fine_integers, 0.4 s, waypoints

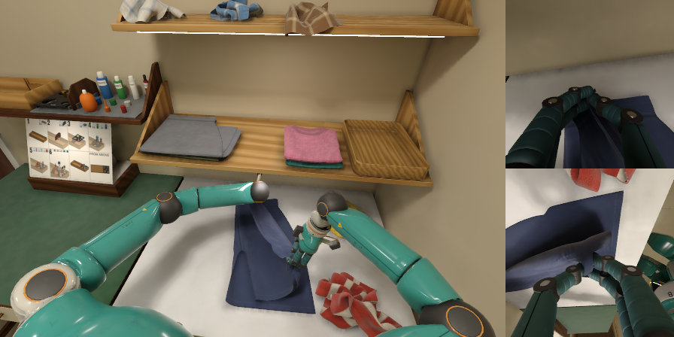R 480 -164 931, -10 30 -95, -96 -29 1, 0, tips 0 -10 146, 12 7 146, -12 3 147. L 773 103 870, 66 40 -63, 29 -92 -28, 0, tips 0 6 145, 12 -3 147, -12 -7 146. Base. Camera 26 -250 1601, 72 34 -60, 42 -91 -1
47956,-16399,93111,-23585,17445,3880,0,0,-975,14561,1152,663,14618,-1151,346,14692,77298,10251,87045,-25294,-2215,-10834,0,0,638,14512,1151,-307,14732,-1152,-706,14647,0,0,0

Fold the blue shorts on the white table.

48715,-18586,89380,-23812,17657,3368,0,0,376,13932,1151,-263,14260,-1152,-757,14182,77609,9424,85664,-25238,-2142,-10773,0,0,-2177,12736,1151,2074,13298,-1151,1444,13542,7,-85,0
